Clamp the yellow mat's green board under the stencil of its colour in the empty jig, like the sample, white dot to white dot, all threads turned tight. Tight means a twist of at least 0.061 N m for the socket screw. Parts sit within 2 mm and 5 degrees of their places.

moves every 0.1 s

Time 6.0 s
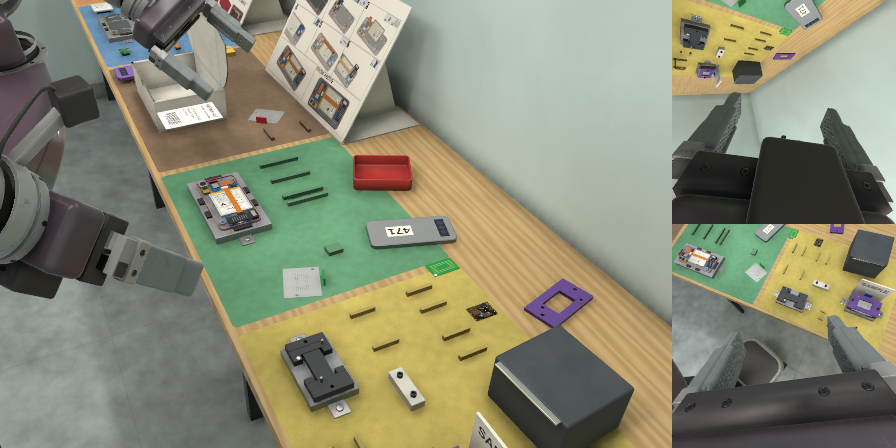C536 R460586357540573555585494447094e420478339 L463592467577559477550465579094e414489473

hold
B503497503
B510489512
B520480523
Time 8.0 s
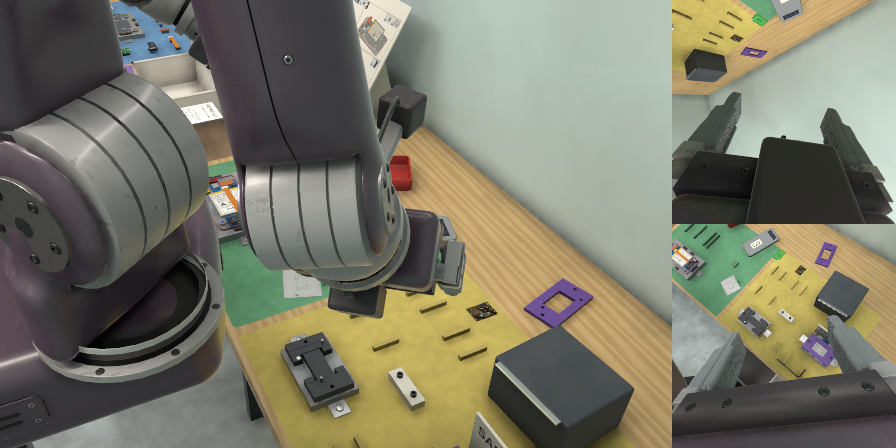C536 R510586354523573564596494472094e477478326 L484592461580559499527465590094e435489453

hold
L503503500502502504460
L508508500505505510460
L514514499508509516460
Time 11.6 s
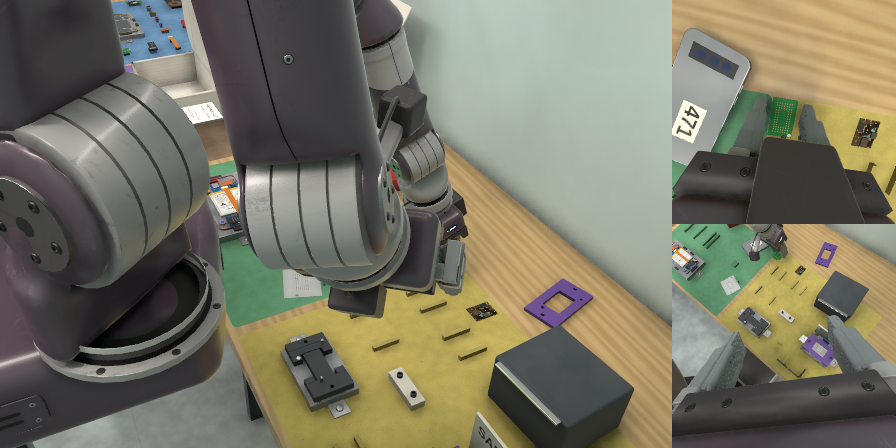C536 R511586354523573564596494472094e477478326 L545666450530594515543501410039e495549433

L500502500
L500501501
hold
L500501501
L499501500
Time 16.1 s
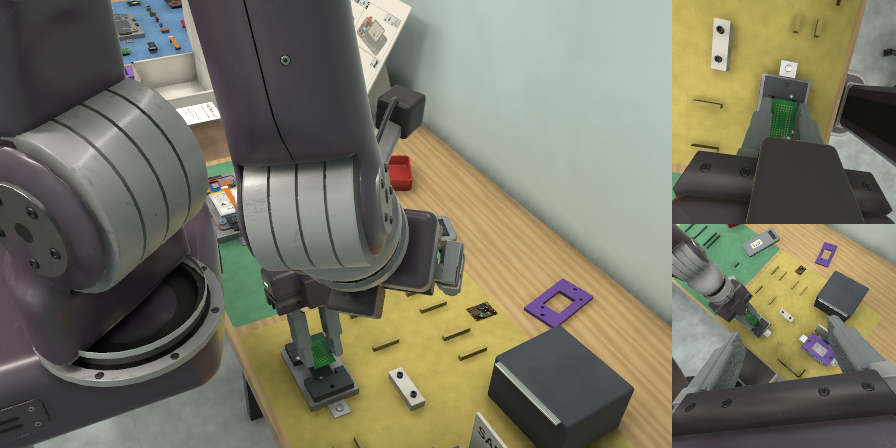C536 R510586354524573564596494472094e477478326 L495656391517594470410503457029e468534411

L500512502
L500508501
hold
L499500500
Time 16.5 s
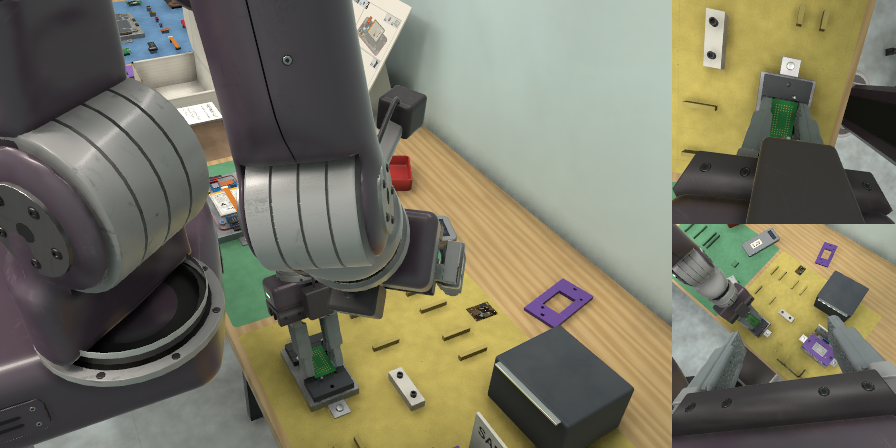C536 R510586354523573564596494472094e477478326 L495660391517594470410503457029e470538411

hold
hold
L500500501
L500501501500501501500
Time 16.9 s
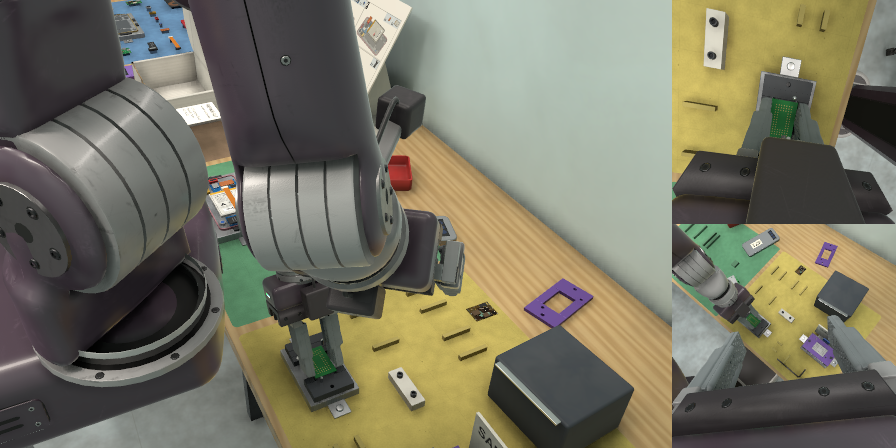C536 R510586354524573564596494472094e477478326 L495660391517594470410502457029e470538411

L499502500e509501499
hold
L500501501
L499501501
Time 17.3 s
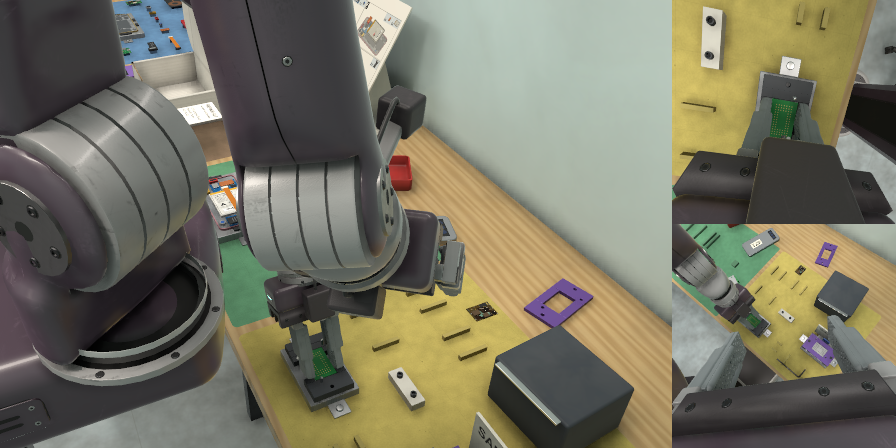C536 R510586354524573564596494472094e477478326 L495661391516594470409502458029e473538410

hold
hold
hold
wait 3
L499500501500500500511
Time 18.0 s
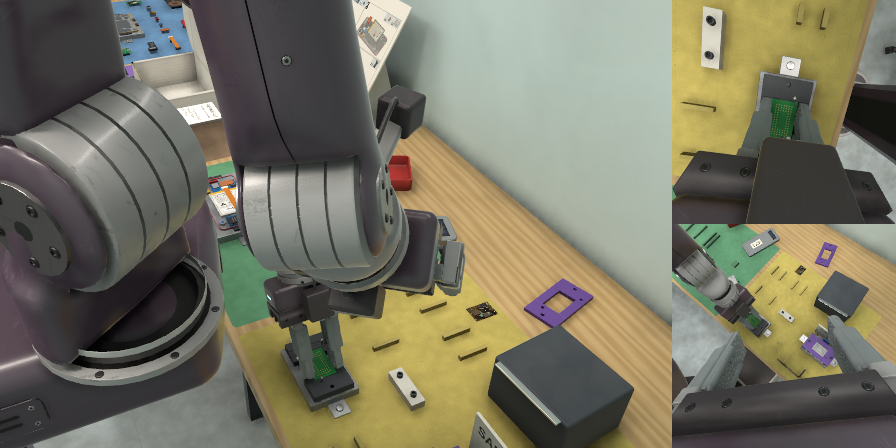C536 R510586354524573564596494472094e477478326 L495661391516594470409502458029e473539411

hold
hold
hold
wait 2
L499496500e504496499
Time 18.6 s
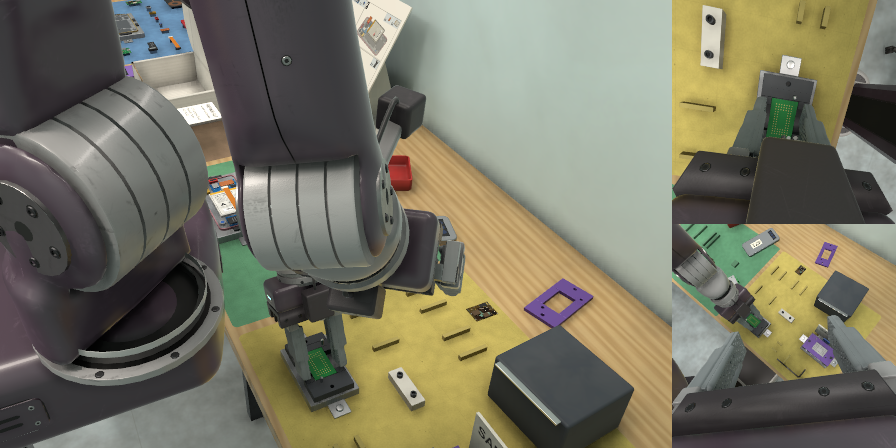C536 R510586354524573564596494472094e477478326 L495661391516594470409502458040e473539411

Re500500501 L499492500e505491499
L502487501500499500500e503487499
L505483503500497500500e502484501
Re497501501 L514482511500490500500
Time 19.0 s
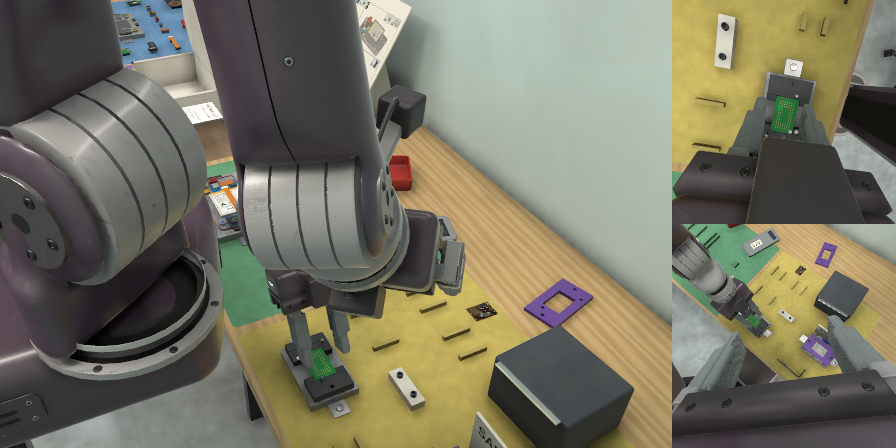C536 R510586354523573564596494472094e478478325 L497655392517594471411502454040e474533411

L522484521500481501500
L520486534500474502500
L515487544500470501500
L509493550500468500500
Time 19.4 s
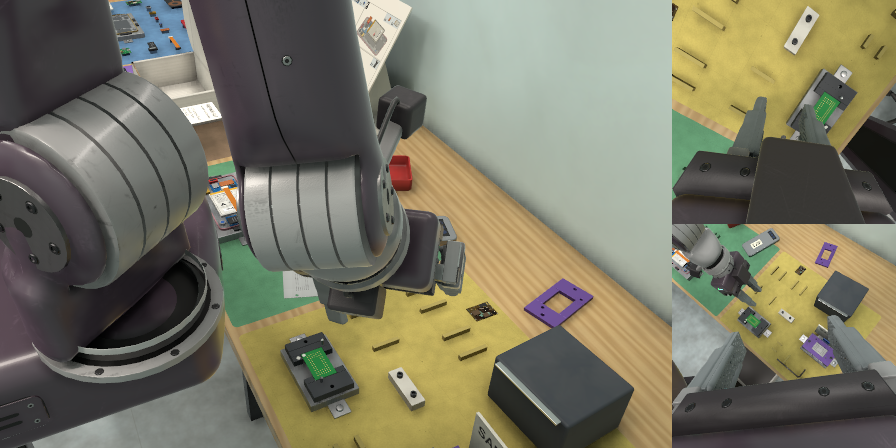C536 R510586354523573564596494472094e477478326 L505649408526594479437500422040e475527418

L505498552500467500500
L500502552500467500500
L494507552500468500500e492507522
L485513547501470499500e494511521
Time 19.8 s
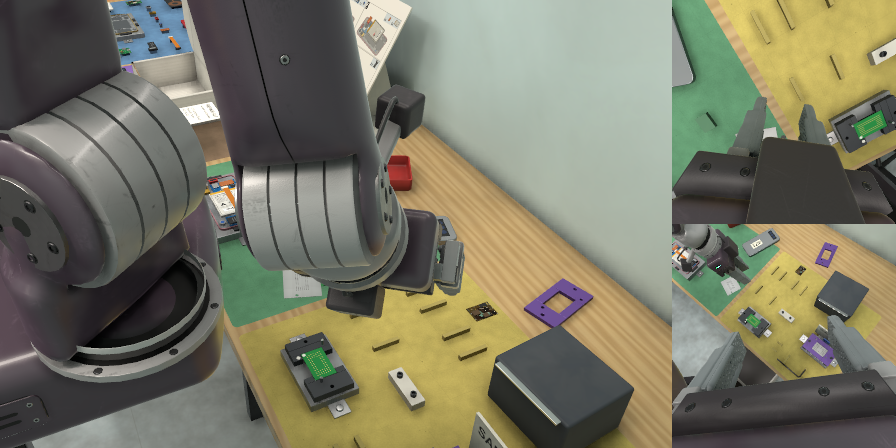C536 R510586354524573564596494472094e477478326 L504651431533594493481499402040e471528429

L476517539501472499500e495514519
L474515526501479500500e497512514
L477510514501488500500e498508509
L485505506502494500500e498505504
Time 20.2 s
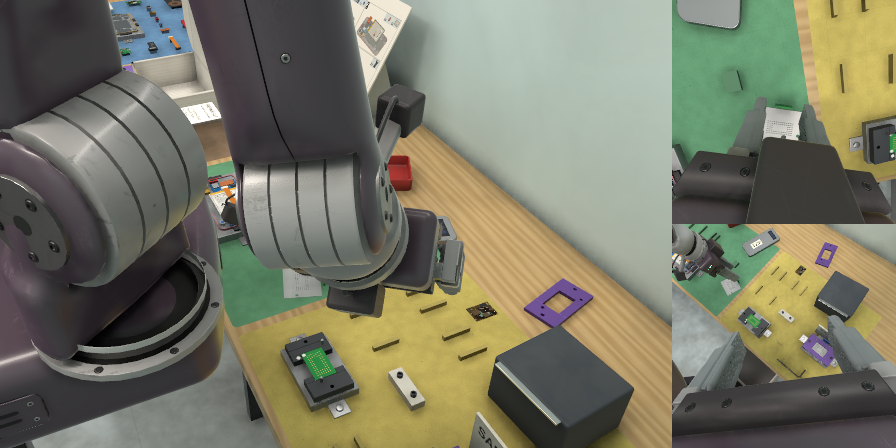C536 R510586354523573564596494472094e477478326 L494657440534594502508499400040e470533437

Le499502500
hold
L500499500500500500500
hold
hold
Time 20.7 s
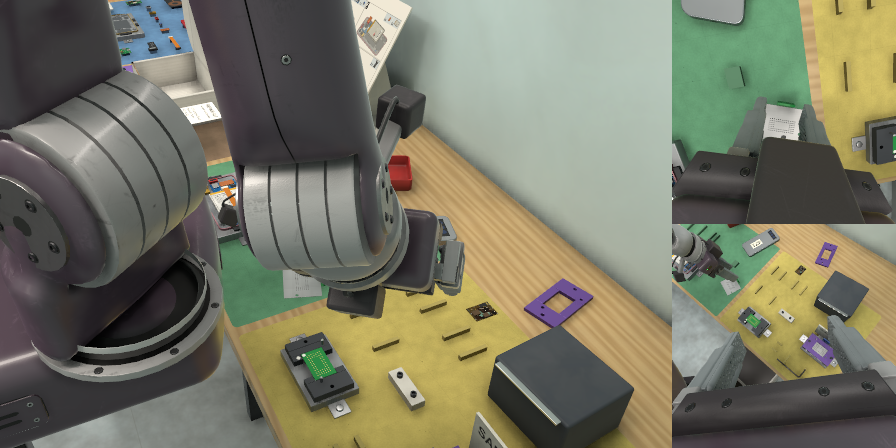C536 R510586354523573564596494472094e477478326 L494657440534594503509500400040e470533437

L501505499500500500503
L503511498e510511500
L505514498500500501500e513514501
L506515498e512515500
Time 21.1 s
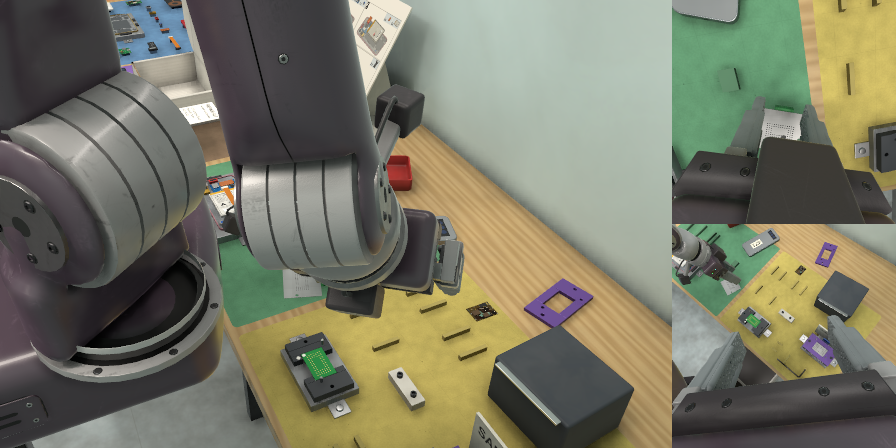C536 R510586354524573564596494472094e477478326 L495662440533594503509500400043e473537437

L504511499e507511499
Re504498499 L502507500e502507499
L501504500
L500502500
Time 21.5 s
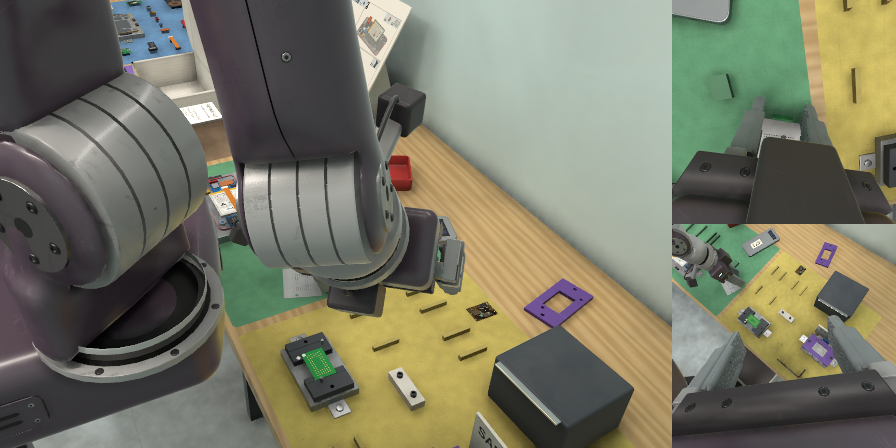C536 R510586354523573564596494472094e477478326 L497666440533594503509500400043e475541436

hold
L500500500
hold
hold
L499499500500500500460
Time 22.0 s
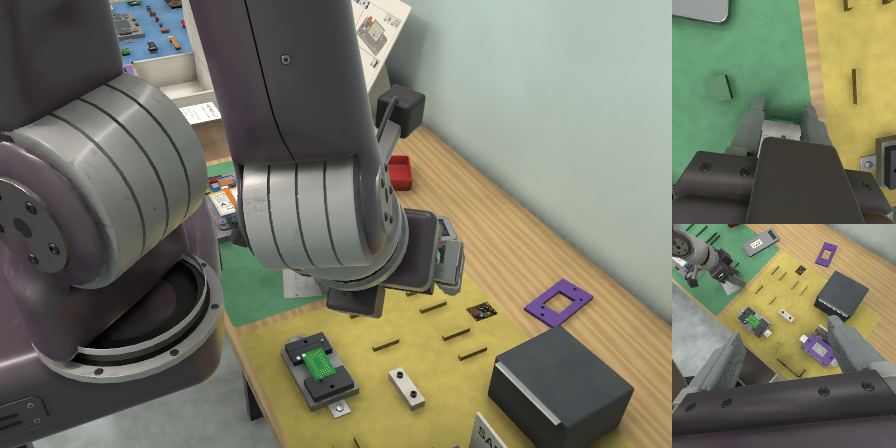C536 R510586354524573564596494472094e477478326 L497666440533594503509500400040e475542436

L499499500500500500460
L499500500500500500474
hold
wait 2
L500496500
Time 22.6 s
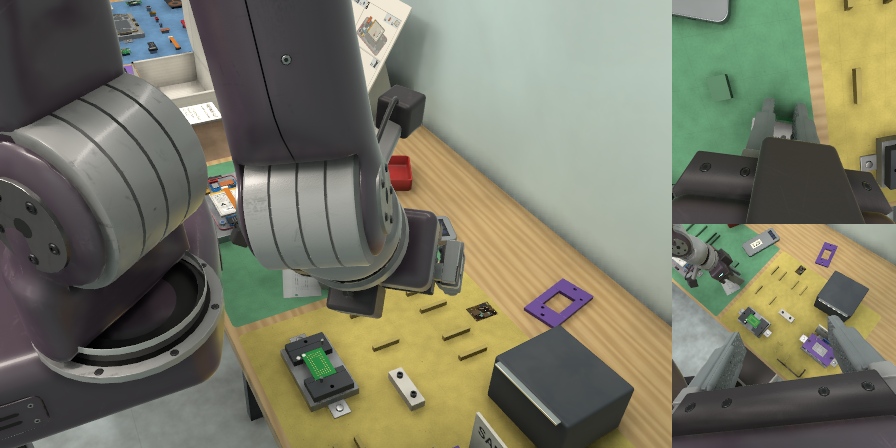C536 R510586354524573564596494472094e477478326 L497666440533594503509500400023e475542436

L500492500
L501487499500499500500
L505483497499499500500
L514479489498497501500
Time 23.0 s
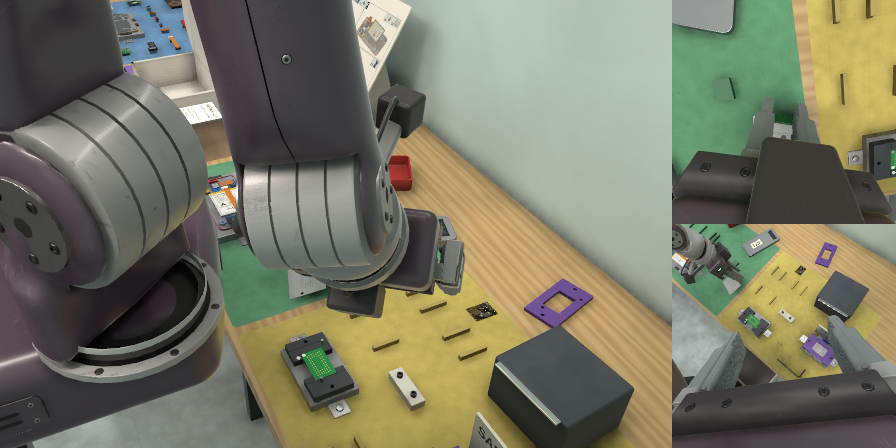C536 R510586354523573564596494472094e477478326 L499660439533595503511499401024e475536435

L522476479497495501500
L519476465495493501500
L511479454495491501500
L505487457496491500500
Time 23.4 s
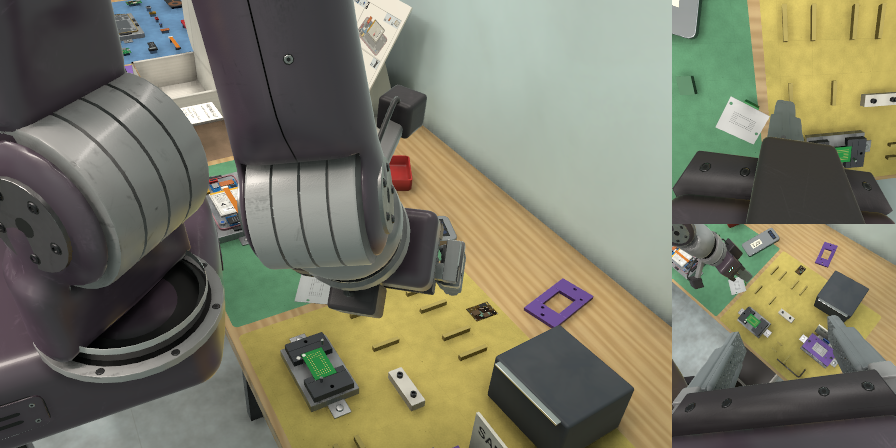C536 R510586354523573564596494472094e477478326 L506650423531595502523495403000e476527422

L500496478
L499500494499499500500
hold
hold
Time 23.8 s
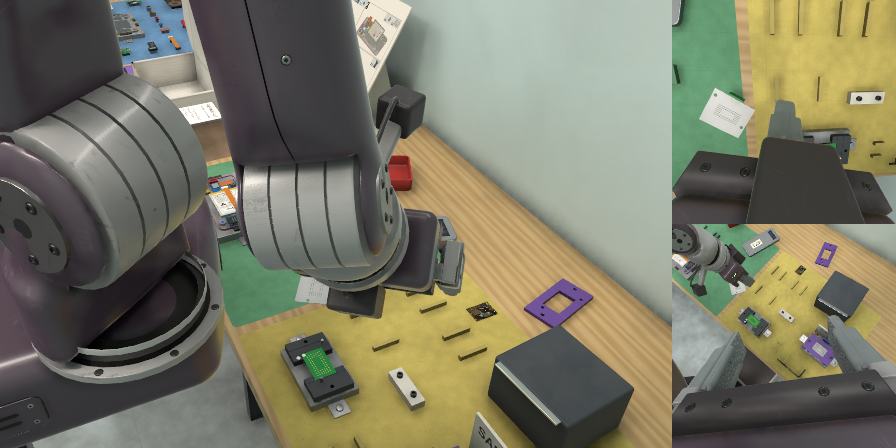C536 R510586354524573564596494472094e477478326 L506650419531595502525494403000e476526418

hold
L499500501500501500540
L499504510503506500540
L498508521505513500540
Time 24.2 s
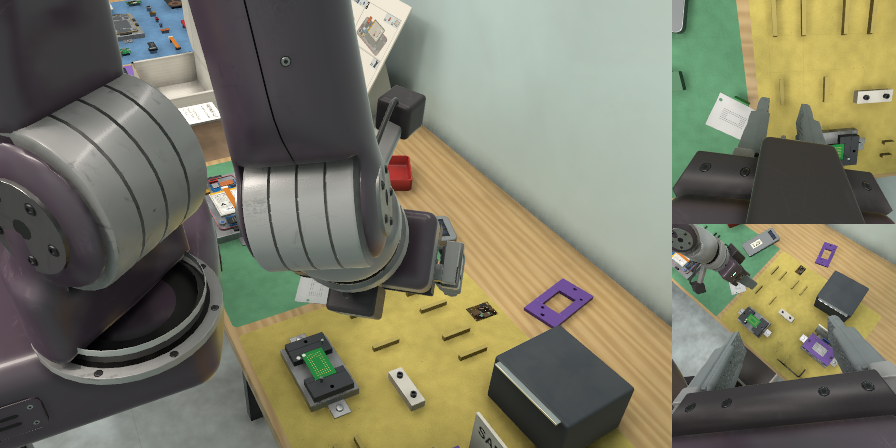C536 R510586354524573564596494472094e477478326 L506651422531595502518497402042e477527419

L495512532505520499500
L490515536504523498500
L486512527502518498500
L484507514500511498500
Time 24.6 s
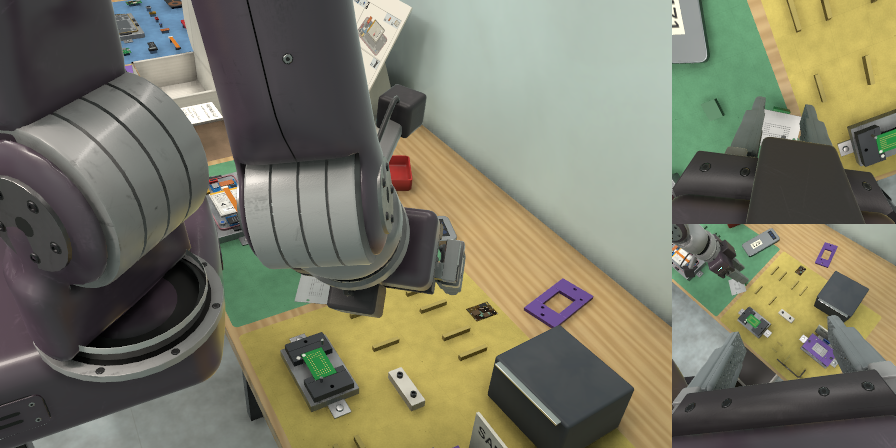C536 R510586354523573564596494472094e477478326 L502657435533594496489500401042e476533433

L489502505500505498500
hold
hold
hold
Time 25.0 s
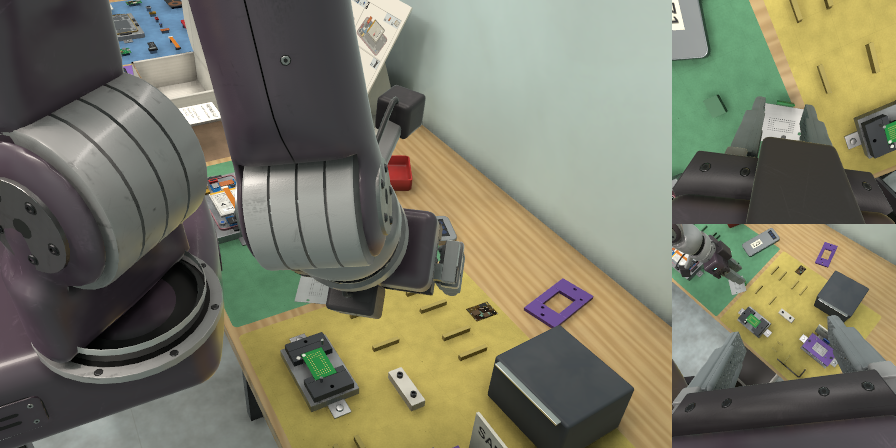C536 R510586354524573564596494472094e477478326 L500657435534594495486500401042e475533436

hold
hold
L501505499
L503510498500500501500
